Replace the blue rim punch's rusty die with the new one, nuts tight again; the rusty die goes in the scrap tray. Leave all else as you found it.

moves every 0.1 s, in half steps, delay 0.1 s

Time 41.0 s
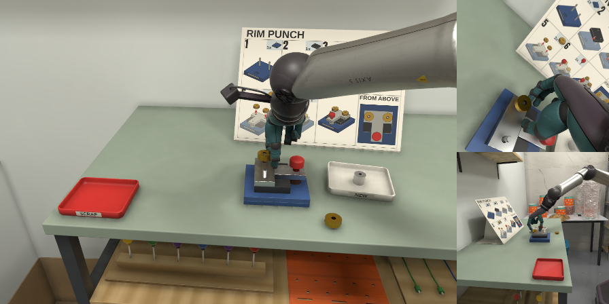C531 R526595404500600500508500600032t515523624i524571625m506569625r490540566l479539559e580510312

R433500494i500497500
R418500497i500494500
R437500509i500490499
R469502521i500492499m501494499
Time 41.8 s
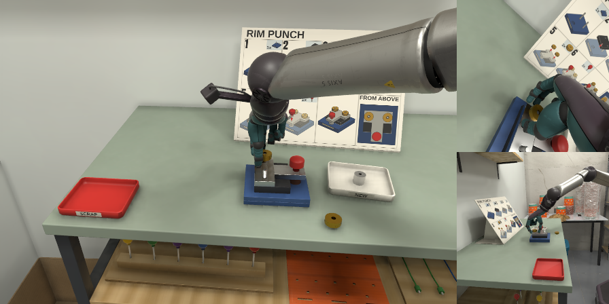C531 R522596407500600500508500600031t515523624i524569625m506569625r490540566l479539559e578513313

R494498469
R456498485
R432500496
R420500498i501494499
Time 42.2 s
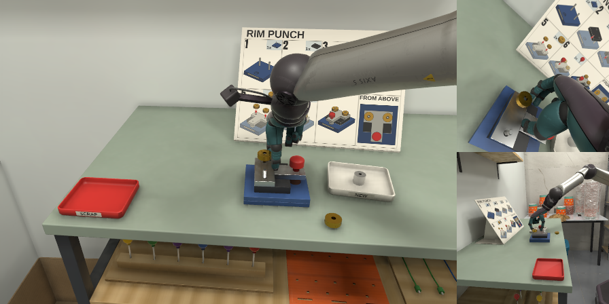C531 R524595403500600500509500600035t515523624i523577626m506570625r490540566l479539559e577511313

R442500507i500490499
R472500518i500493499m500493499
R517498521i500499500m500492498
R545496513i500502500m500496499
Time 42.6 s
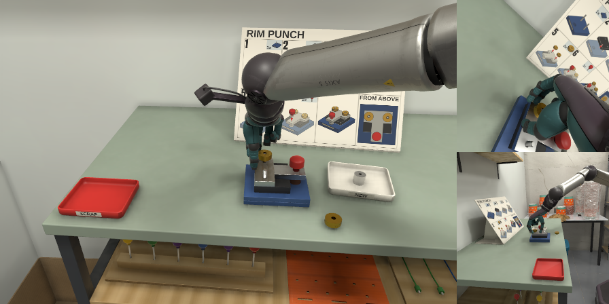C531 R515595405500600500508500600031t515523624i524568625m506571625r490540566l479539559e572515314

R540496503m500499500
R525496498m500501500
hold
R503498497m500501500
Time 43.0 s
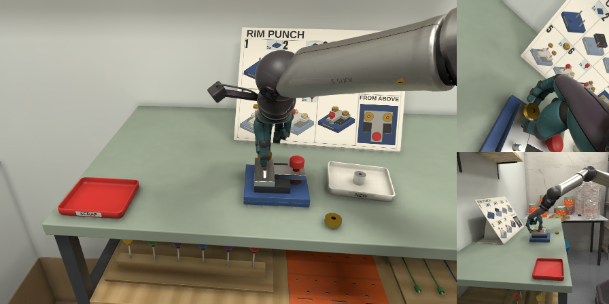C531 R520595406500600500508500600031t515523624i524570625m506569625r490540566l479539559e575514314

hold
hold
hold
Rt500505500i500496500m500496500
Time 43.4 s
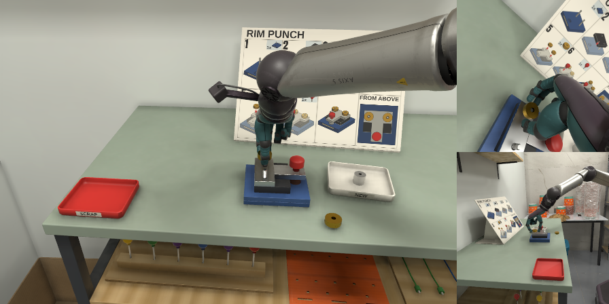C531 R521595406500600500508500600032t515523624i524570625m506570625r490540566l479539559e576514314

hold
Ri500496500m500496500
Rt500499500i500496500m500501500
Ri500496500m500501500
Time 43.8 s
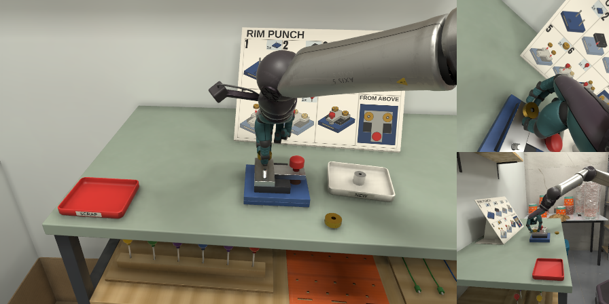C531 R521595406500600500508500600026t515526625i524566625m506567625r490540566l479539559e576514314

Rt501505499i499500500m500498499
Rt501511498i499497499m500495499r500500498l500500498
Rt501510498r500500497l501500497
Rt500507499
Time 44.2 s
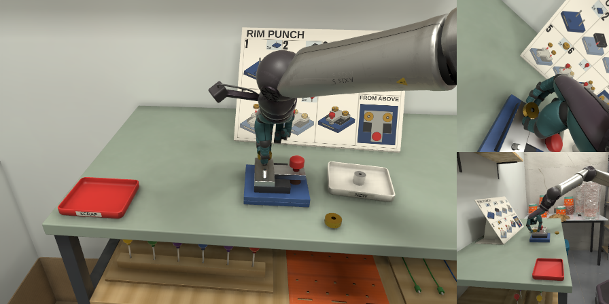C531 R521595406500600500508500600024t515528624i524566625m506567625r490540564l479539558e575514314

Rt500508498i499496499m500495499r500500497l501501497
Rt500510497i499495498m500495498r500500497
Rl500500498
Rt501512497i500494499m499494498r500500497l500500498
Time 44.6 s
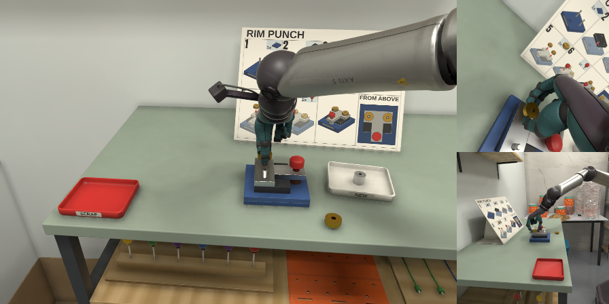C531 R521595406500600500508500600023t515528624i523565625m507566625r490540561l479540555e575514314

R501498498500492500500m499493498l500500498
R503496499500476500500r500501497l500501498
R503496499500462500500t501513497i499494498l500501498
R502496496500454500500
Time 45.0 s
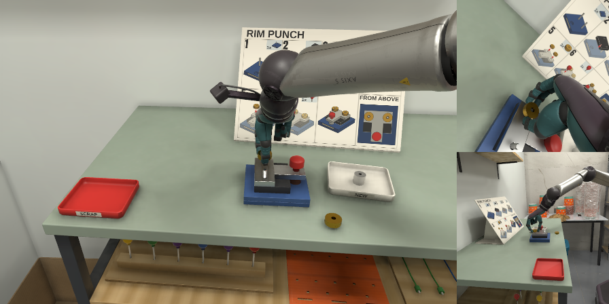C531 R521595407500600499498501600023t515528624i524565625m506566625r491541558l479541552e578515314

R502492496502456501500r499501499l500501499
R502484496502464501500t501514496
R501474498502476501500t501515496i499494498m500493497r499501499
R501464498500484500500r500501499
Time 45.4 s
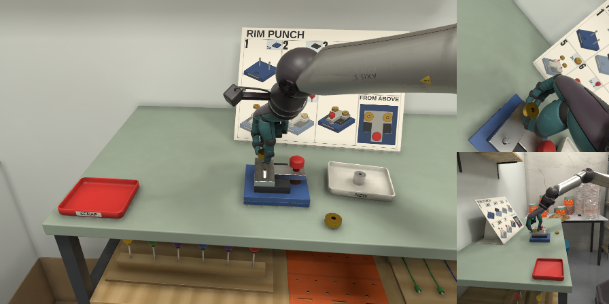C531 R521594406500600500477500597022t515528624i524565625m506566625r490542557l478542551e584517314

R501464498i499493498m500492497r500502499
hold
R502486496
hold
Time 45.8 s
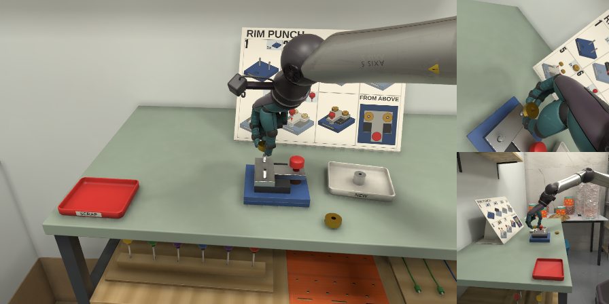C531 R521590406501600500474500596022t515528624i524564625m506566625r490543556l478542551e585516314

hold
hold
R471494501502514501500
R438492501500528500500
R395490504500546500500
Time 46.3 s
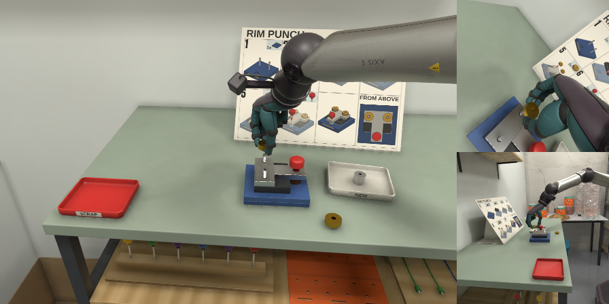C531 R519589407500600500477500597022t515528624i524564625m506566625r490543556l478542551e581515314

R376496504500556500500
R394528503502548501500
R430564500502532501500
R468588499
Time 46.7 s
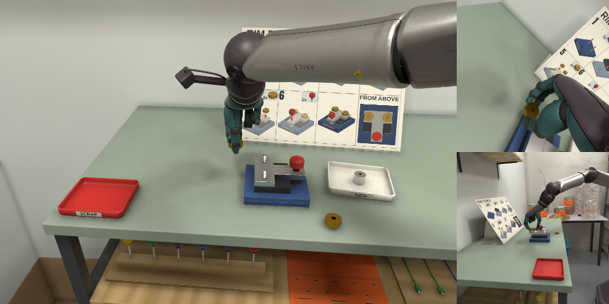C531 R501591408500600499503501600022t515528624i524564625m506566625r490543556l478542551e560520315

R490592498500508500500
R497580497
R499566497
R501540498
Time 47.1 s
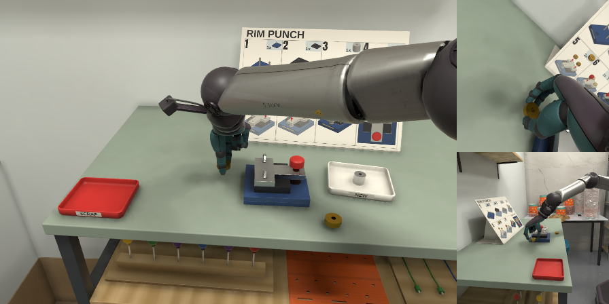C531 R499605408500600499508501600022t515528624i524564625m506566625r490543556l478542551e556529316

hold
R502504496
hold
hold
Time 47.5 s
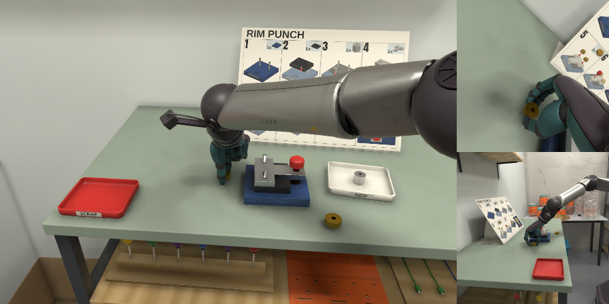C531 R499609408500600500508500600022t515528624i524565625m506566625r490543556l478542551e555530316

hold
Rt500508498i499497499m500496498
Rt500499500i500499500m500499500
Rt500498500i500502500m500502500
Rt500496500i500504500m500504500
Rt500490500i500511500m500511500r500499502l500499501
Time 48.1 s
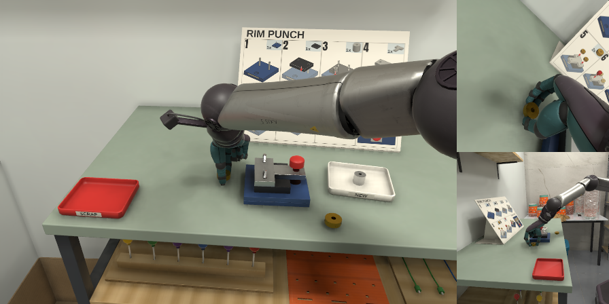C531 R499609408500600499508501600025t515526624i524566625m506567625r490543556l478542551e555530316

Rt500484500i500516500m500516500r500500504l500500503
Rt501483500i499516500m500515500r500499504l500499503
Ri499513500m500511500r500497504l501498506
R501500498t500499500m501507500r500497504
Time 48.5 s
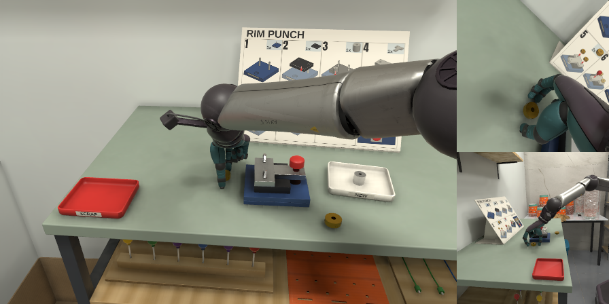C531 R499609408500600500508500600057t515510624i524582625m506583625r490542560l478541554e555530316

Rt500504500m501504500r500499504l500500503
R501486498i500501500m501501500r500501503l500500502
R501462498i500498500m500499501r500500503
R501430498i500495501m500496501
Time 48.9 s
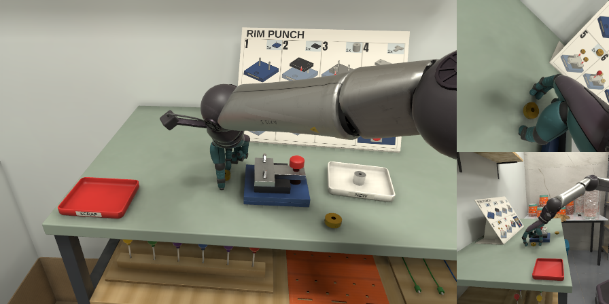C531 R499608408500600500508500600060t515512624i523587625m507587625r490541564l478540559e555529316

R502406496i500494500m500495500e505448489
R506394496502498501500m500495500
R513392495500496500500t500506500i500498500m500498500r500500499
R540408489500486500500t500500501r500501500
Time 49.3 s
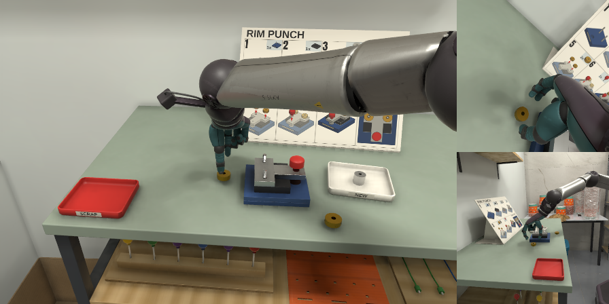C531 R499595408500600500508500600053t515513624i523581625m507581625r490540566l478539559e557520315

R581436481500474500500t500499500m500499500
R615466472500462500500r500500501
R632488468500458500500
R616506470500460500500
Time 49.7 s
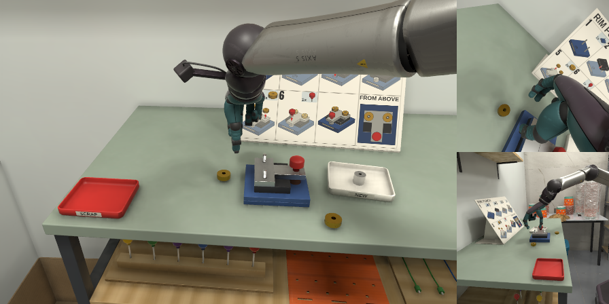C531 R511585405500600500494500600052t515513624i523581625m507580625r490540566l478539559e576510313

R582528477500472500500
R546534485500482500500
R521528492
R509512495
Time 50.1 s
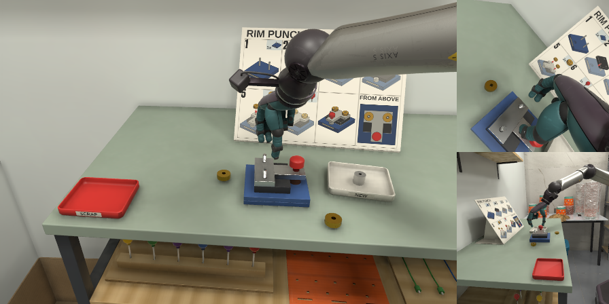C531 R524589402500600500478500598052t515513624i523581625m507580625r490540566l478539559e588510311

hold
hold
hold
R503518497t500494500i500506500m500506500
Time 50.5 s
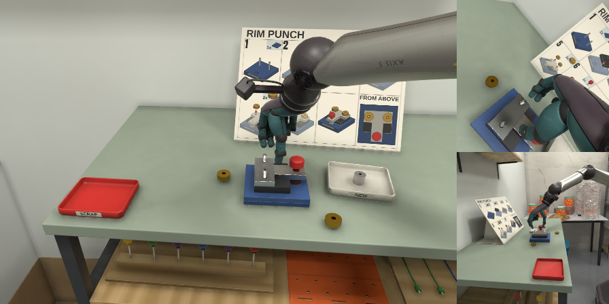C531 R524590402500600500477500597052t515513624i523581625m507580625r490540566l478539559e588511311

R503540497t500487500i500512500m500513500
R503556497
R503556497499502502500
R503538497
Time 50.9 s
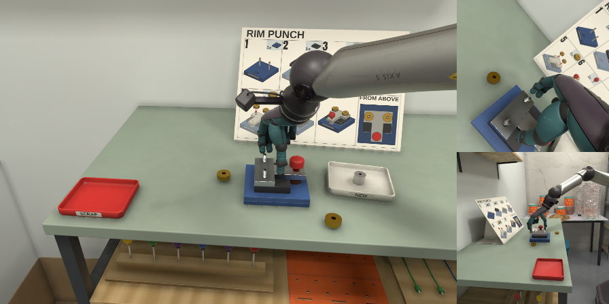C531 R525597402500600500477500597077t515501624i523592626m507593625r490540566l478539559e588514312

hold
hold
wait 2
Rt500507500i500496500m500495500
hold
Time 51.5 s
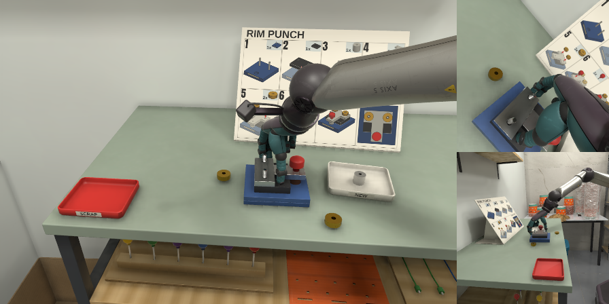C531 R525600402500600500478500598078t515500624i523593626m507593625r490540566l478539559e588515313

Ri500496500m500495500
R501500498t500507500i500501500m500495500
Rm500495500
Rt500506500m500495500
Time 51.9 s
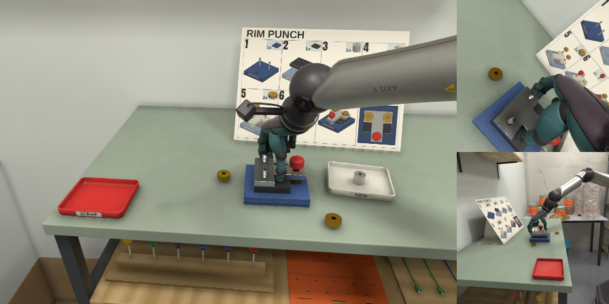C531 R525599402500600499478501598067t515506624i523591625m507586625r490540566l478539559e588515313

Rt500506500m499500500
Rt500506501
Ri500498500m500498500
Rt501515499i500493500m500492499r500500498l501500499
Rt502524497i500488500m500487498r500500497l501500497
Rt502528495i499488500m500486497r500500497
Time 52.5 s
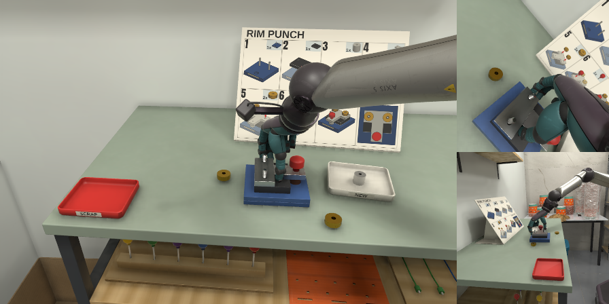C531 R525599402500600499478501598062t515510624i523589625m506584625r490540565l479539558e588515313

Rt501528495i499487500m500486497r500500497l501500497
Rm500485497r500500497l500500498
Rr500500497l500500498
Rr500500497l500500498
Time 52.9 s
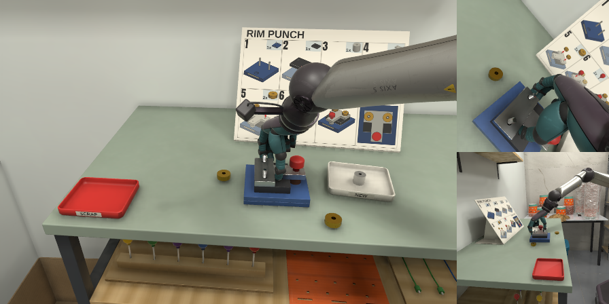C531 R525599402500600499478501598060t515510624i523588625m506583625r490540561l479539555e588515313

R501498498
R501486498m500486497r500501497l500501498
R501472498
R501456498
R501444498r499501499l500501499
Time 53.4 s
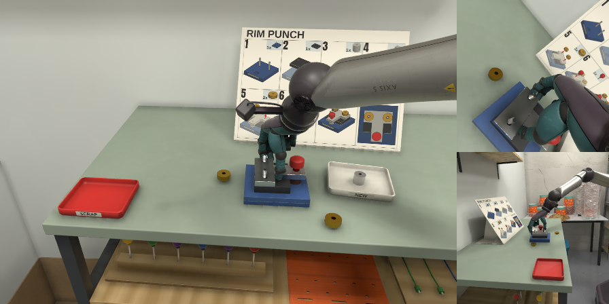C531 R525598402500600499478501598060t515511624i523588625m506583625r490541558l479540552e588514312

R502440496
R501444498
R501458498r500501499l500501499
hold
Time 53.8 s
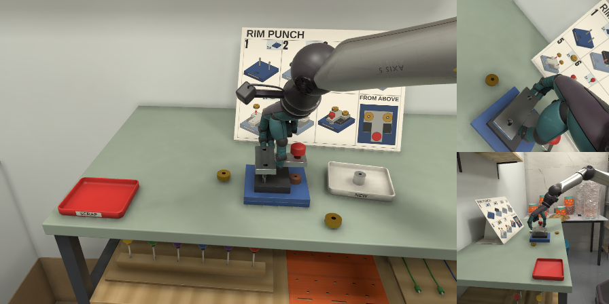C531 R525590402500600500478500598060t515511624i523588625m506583625r490541557l478541552e589510311

hold
hold
hold
R483478488
R460466476
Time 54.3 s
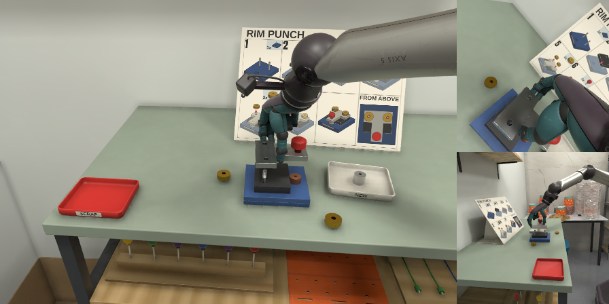C531 R525588402500600500478500598060t515511624i523588625m506583625r490542556l478542551e589510311

R420464458500502500500
R388476442
R364488431500504500500
R357498428500504500500
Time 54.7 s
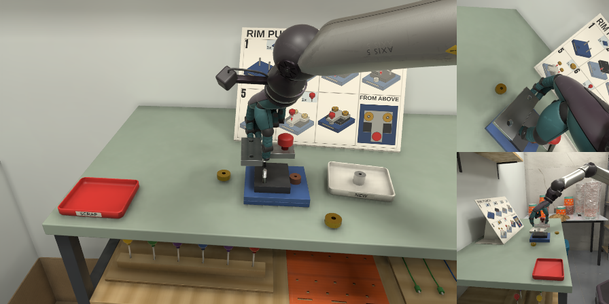C531 R512584396500600500479500598060t514511624i523588625m506583625r490542556l478542551e580506310

R372518433
R397542446499504502500
R437572466
R469592482
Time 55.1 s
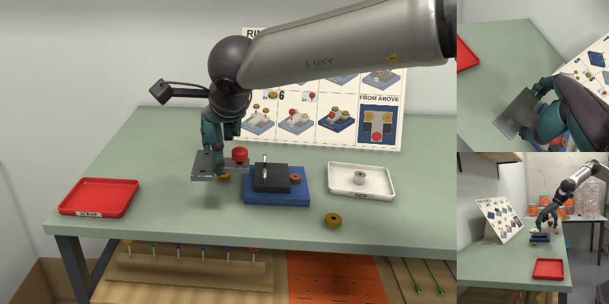C531 R492589386499600500481500598060t514511624i523588625m506583625r490542556l478542551e567507311

R491592492
R498580495
R500562496
R502550496
